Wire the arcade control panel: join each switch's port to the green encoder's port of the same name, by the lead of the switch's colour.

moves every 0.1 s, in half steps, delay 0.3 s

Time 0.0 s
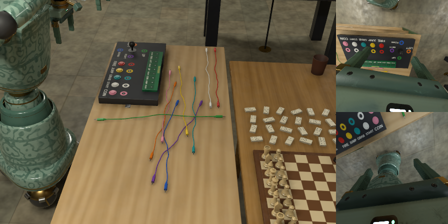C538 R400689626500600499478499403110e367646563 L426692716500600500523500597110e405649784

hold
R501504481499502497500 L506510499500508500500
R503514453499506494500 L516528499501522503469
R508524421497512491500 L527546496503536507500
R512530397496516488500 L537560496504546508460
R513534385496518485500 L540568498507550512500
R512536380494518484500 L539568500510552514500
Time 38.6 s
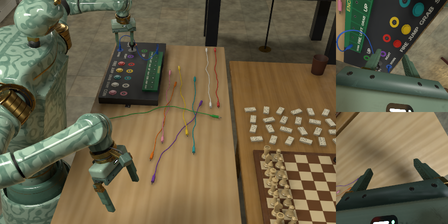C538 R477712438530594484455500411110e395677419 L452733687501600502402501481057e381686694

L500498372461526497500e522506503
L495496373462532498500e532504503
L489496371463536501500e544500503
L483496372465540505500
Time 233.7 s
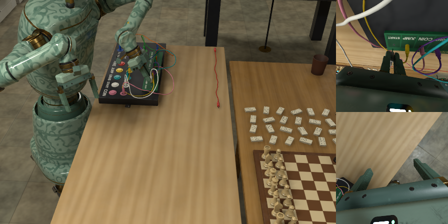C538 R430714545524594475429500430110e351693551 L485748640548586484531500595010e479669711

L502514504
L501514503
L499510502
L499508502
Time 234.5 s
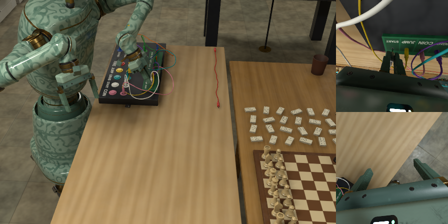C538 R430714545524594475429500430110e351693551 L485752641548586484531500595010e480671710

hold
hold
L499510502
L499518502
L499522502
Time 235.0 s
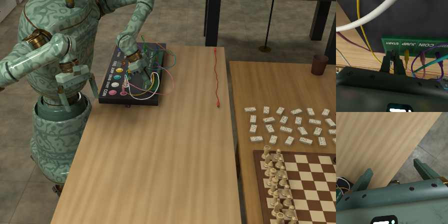C538 R430714545524594475429500430110e351693551 L485753641548586484531500595010e480672710

L499524502
L499518502502500501500
hold
hold
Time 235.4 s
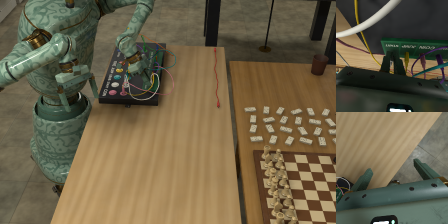C538 R430714545524594475429500430110e351693551 L485756641549586484531501595010e480673709

L499506502
L499498502
L499494502
hold
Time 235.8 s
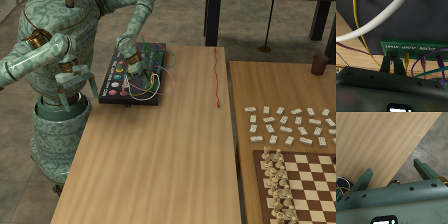C538 R430714545524594475429500430110e351693551 L485756641550585484531500595010e480673708

hold
hold
L499498502
hold
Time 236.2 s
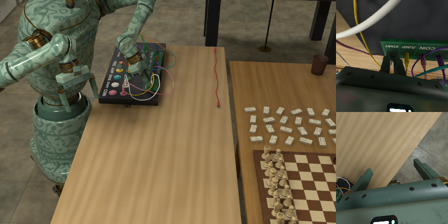C538 R430714545524594475429500430110e351693551 L485756641548586484531500595010e480673709

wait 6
L499498502500500500510
hold
hold
L493488503
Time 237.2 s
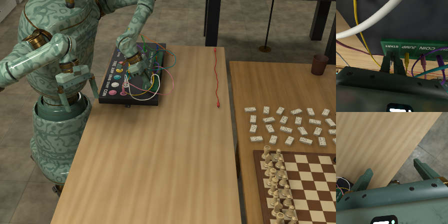C538 R430714545524594475429500430110e351693551 L485756641548586484531500595010e480673709

L481468506500500500505
L478446511502504504500
L483432515503510509535
L500422524508520517500
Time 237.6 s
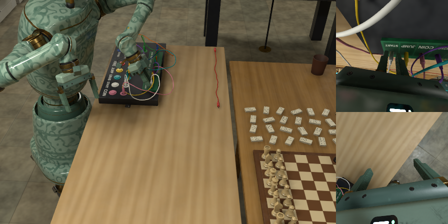C538 R430714545524594475429500430110e351693551 L484754641548586484531500595025e480672709

L523416540512530525500
L543436561516534530500
L560468579519536530500
L572492590521536529500
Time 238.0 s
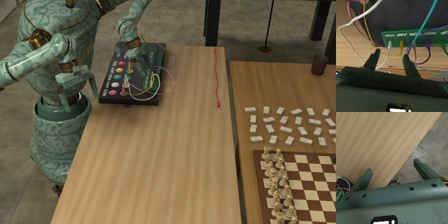C538 R430714545524594476429500430110e351693551 L482738645538591483542500591060e480665718

L574500594522536527500
L573502596525536524500
L573502598527536524500
L575502600529536522500
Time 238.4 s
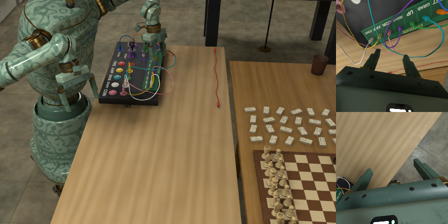C538 R430714545524594476429500430110e351693551 L496732663513599489565500576060e485670739

L577500601531536519500
L577500601532536517500
L578498599533536515500
L579498600535536512500
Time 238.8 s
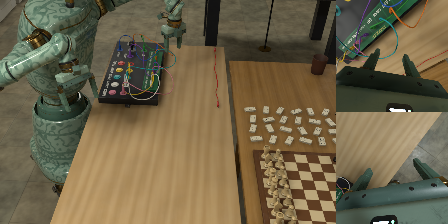C538 R430714545524594475429500430110e351693551 L514732686493599511585500553060e487676746

L581498601536536510500
L581496601536536508500
L584496601535536505500
L584496601537538503500e508532481
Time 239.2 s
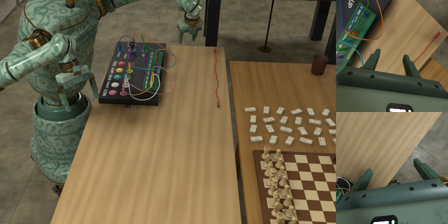C538 R430714545524594475429500430110e351693551 L529731705489594533595500531060e488678743

L585496599539538500500
L584504596538538497500
L582522592537536496500
L570550579537536492500
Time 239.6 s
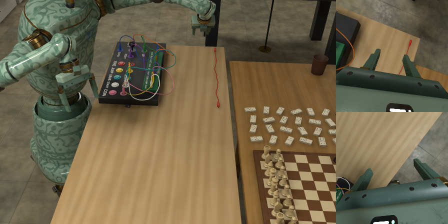C538 R430714545524594475429500430110e351693551 L547731727498582558600500504060e490684738

L554578556537538489500
L537592535533534491500
L520596516524528493500
L510584507515518493500
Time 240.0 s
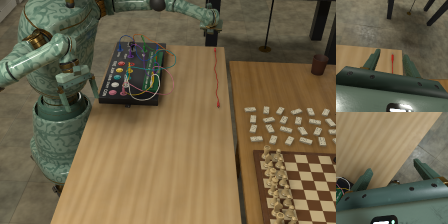C538 R430714545524594475429500430110e351693551 L564741745521561577596500474060e492699741

L504562505
L501534503501502498500
L500514500
hold
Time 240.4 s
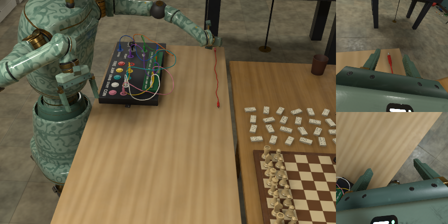C538 R430714545524594475429500430110e351693551 L567757748534550580592500461060e491707743

hold
L497498501500500500468
L499500502
L501506503
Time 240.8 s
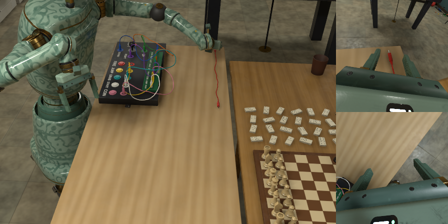C538 R430714545524594475429500430110e351693551 L568760748534550580592500461060e491710742

L499510502
L499510502
L501508503
L501508503
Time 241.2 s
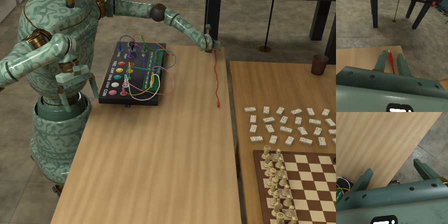C538 R430714545524594475429500430110e351693551 L568762748534550580592500461028e491710742

L501510506
L501510506
L502508504
L504508505
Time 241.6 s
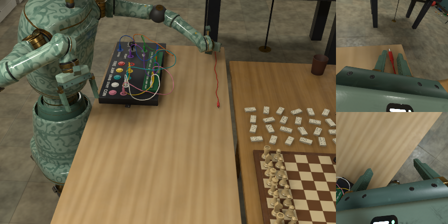C538 R430714545524594475429500430110e351693551 L568764749534550580592500461028e491712741

L503508507
L502506504
L501506503
L501506503
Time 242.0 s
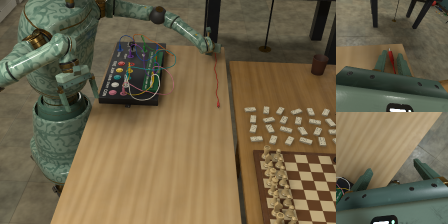C538 R430714545524594475429500430110e351693551 L569766750534550580592500461028e491714740

L502508504
L501508506
L499498502
hold
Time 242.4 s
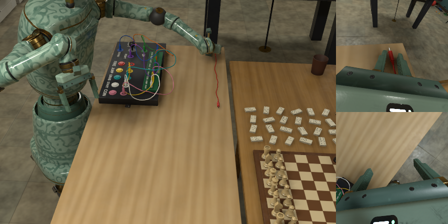C538 R430714545524594475429500430110e351693551 L569768751534550580592500461029e490715739

hold
hold
hold
hold
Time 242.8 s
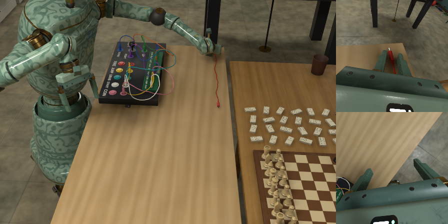C538 R430714545524594475429500430110e351693551 L569768751534550580592500461028e491715739

L498500499500500500472
hold
hold
L499498502
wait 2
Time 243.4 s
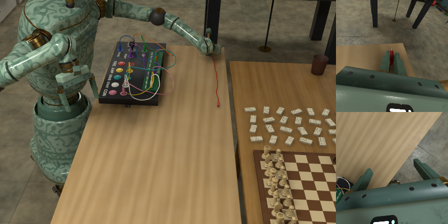C538 R430714545524594475429500430110e351693551 L569768750534550580592500461010e490715739

hold
L500474500
L498446499499500502500
L492422497488500507500
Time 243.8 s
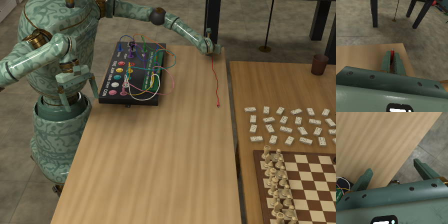C538 R430714545524594475429500430110e351693551 L569768751534550580592500461010e490715740

L486408495479500510500
L483398493469500513500
L478396490465500515500e492430543
L461402483463500516500
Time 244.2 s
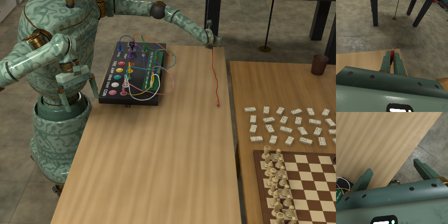C538 R430714545524594475429500430110e351693551 L568755750533555576592500460010e491708745

L442414475463498516500
L420438467464498517500
L401464461463500518500
L391486457463500518500
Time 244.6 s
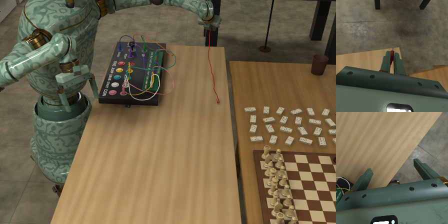C538 R430714545524594476429500430110e351693551 L561733747526577559592499460010e489694756

L388498455463498518500
L392504456463498518500
L401504461466500518500
L421502470474500514500
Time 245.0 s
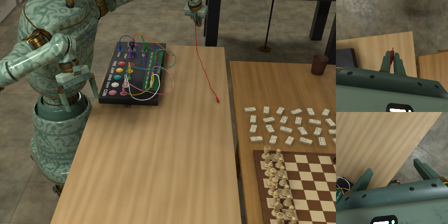C538 R430714545524594476429500430110e351693551 L540727738517592536592499460010e483686770

L445500477482498509500
L472500488491498506500
L491500496
L498500499499500502500
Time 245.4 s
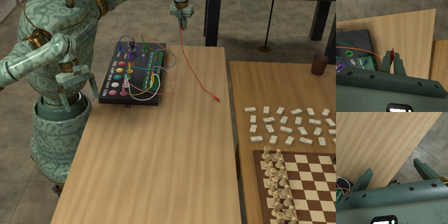C538 R430714545524594475429500430110e351693551 L521727730508599515592499460010e477685780

hold
hold
B500494505
B500484514
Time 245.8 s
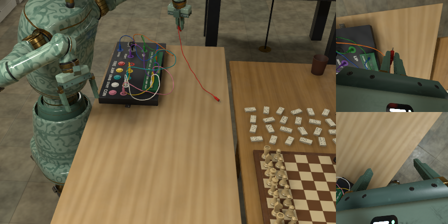C538 R430714545524594475429500430110e351693551 L519727729505599512592500461010e476686782

B501472523
B501462531
B502454539
B502448544
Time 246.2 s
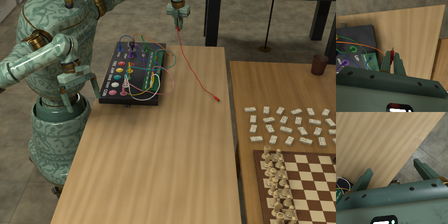C538 R432714543525594476431500428110e352693548 L516728730505599512593500463010e474686781

B502444547
B502442548
B503443547
B503448543
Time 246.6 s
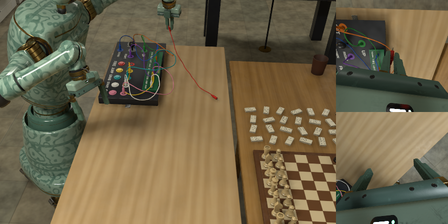C538 R445714532528594480442500419110e366693524 L502727728503599513597500477010e451686773

B502454538
B501462532
B500471525
B500482515
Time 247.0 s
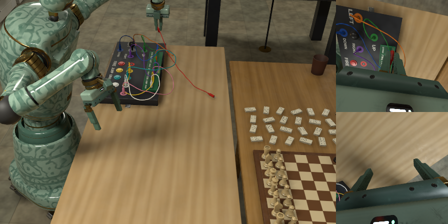C538 R457715523530594484452500412110e378693508 L490727725501599513599500489010e436686765

hold
hold
hold
hold
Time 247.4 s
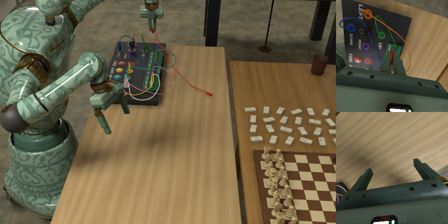C538 R464715519531594486457500409110e388693497 L484727723501599514600500495010e426686758

hold
hold
hold
L481498482488500499500
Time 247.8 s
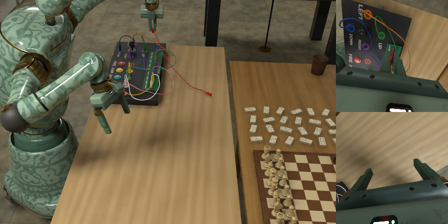C538 R464714520531594485457500410110e388693498 L484727723501599513600500495010e426686758

L461498461476500500500
L441500445463500501500
L428504432454500503500
L424514426449502504500
L426528428446502504500
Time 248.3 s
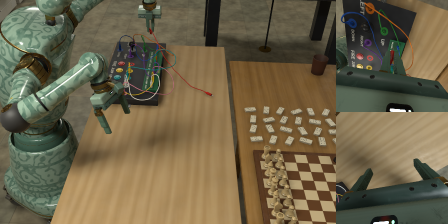C538 R464714520531594485457500410110e388693498 L480727719501600505600499495010e423687760

L441550441449500504500
L457568456454500503500
L475568476472500502500
L488560489487500501500
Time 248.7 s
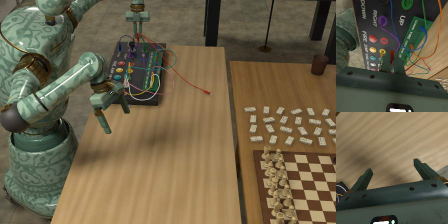C538 R464714520531594485457500410110e388693498 L463732702499594465600500495010e408696769

L495550494
L497538498
L497522501
hold
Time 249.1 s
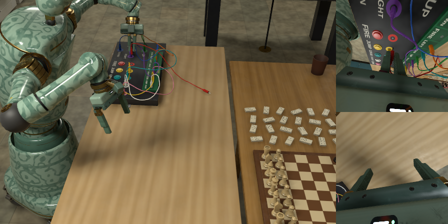C538 R464714520531594485457500410110e388693498 L458745697497586449600500495010e403700771

hold
hold
L497506498
L495514494
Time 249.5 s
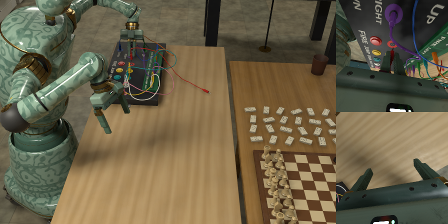C538 R464714520531594485457500410110e388693498 L458751697497586449600500495010e403701771

L496516495
L498512499
L500510500
L500508500
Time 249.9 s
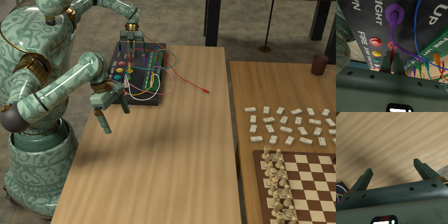C538 R464714520531594485457500410110e388693498 L457753696497586449600500495010e403702771

L497508501
L499508502
hold
hold
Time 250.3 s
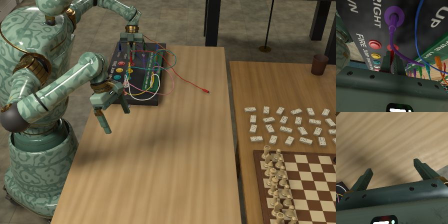C538 R464714520531594485457500410110e388693498 L457755696497586449600500495010e403702771

hold
L500510500
L500518500
L500522500
L499524502
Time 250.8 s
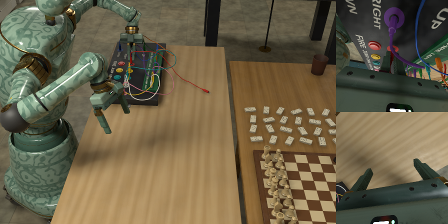C538 R464714520531594485457500410110e388693498 L457756696497586448600500495010e403703771

L499520502
hold
hold
L499508502
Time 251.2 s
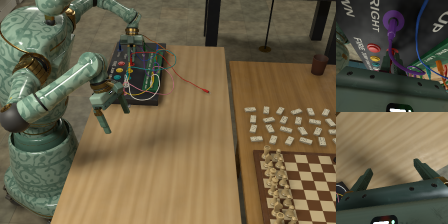C538 R464714520531594485457500410110e388693498 L457758696498585448600500495010e403703771

L499498502
L500494500
hold
hold
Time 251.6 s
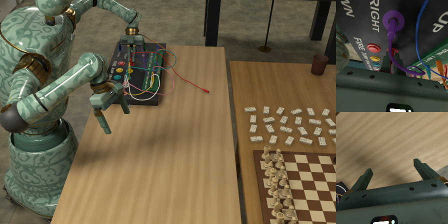C538 R464715520531594485457500410110e388693498 L457758696497585448600500495010e403703771

L499494502
hold
hold
L498498499
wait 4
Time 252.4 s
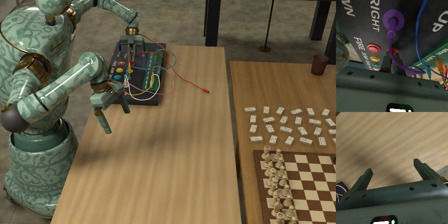C538 R464714520531594485457500410110e388693498 L457758696497586449600500495010e404703770

hold
hold
hold
L498498499500500500510
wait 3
L499496504
L500478514
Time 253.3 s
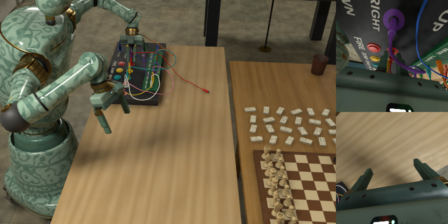C538 R464714520531594485457500410110e388693498 L457758696497586449600500495020e404703770

L501456523501504498507
L506438523508512498500
L510428514518520498536
L520420499528532495500
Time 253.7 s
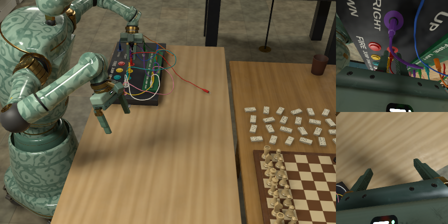C538 R464714520531594485457500410110e388693498 L458753699497586449600500494024e402702771

L536422486534542492500
L558442472536544490500
L575468461536544486500e614458425
L584488455534546482500e601462419
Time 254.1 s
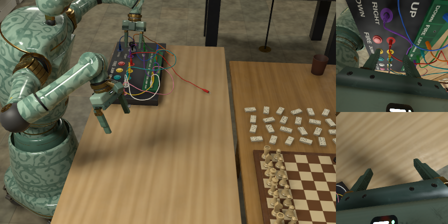C538 R464714520531594485457500410110e388693498 L461738700492593464597499475060e409699769

L589496454532546478500
L590500453531544475500
L592500451528544473500
L594498451525546471500
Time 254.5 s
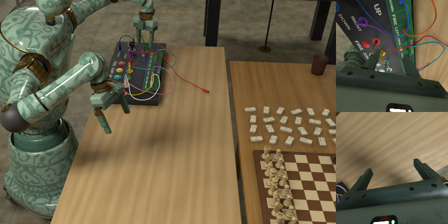C538 R464714520531594485457500410110e388693498 L480732691497600495580500440060e437689749

L595498449523546467500
L597498447521544466500
L595496446518544464500
L596496445514546461500
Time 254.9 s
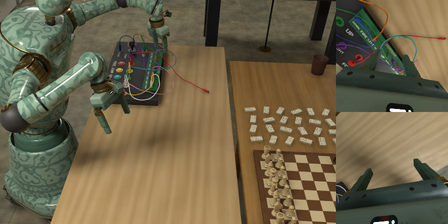C538 R464714520531594485457500410110e388693498 L498732681515598511559500419060e448689736

L596496445512546462500
L596498442507546461500
L594502441505546460500
L589518444502546458500
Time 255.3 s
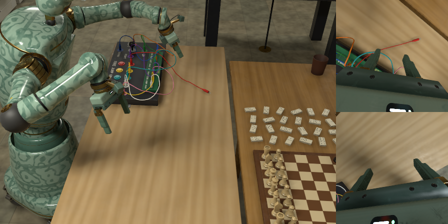C538 R464714520531594485457500410110e388693498 L519731669543589513528500404060e455697722

L579538448498546457500
L560562459495546458500
L539578468493546461500
L519588479491540467500
